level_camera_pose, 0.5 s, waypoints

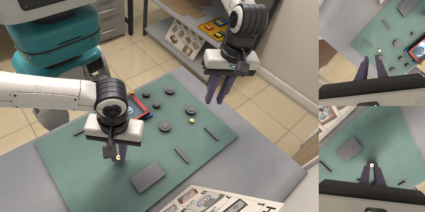R -64 595 283, 0 100 0, -99 0 11, 13. L 208 498 436, 0 100 0, -100 0 -5, 24. Base. Camera 634, 7 78 62, 100 -9 0
R484649321500600500401500511013 L552624359500600500400500495024 B500500500

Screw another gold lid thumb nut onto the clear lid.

R477639334500600500402500483000
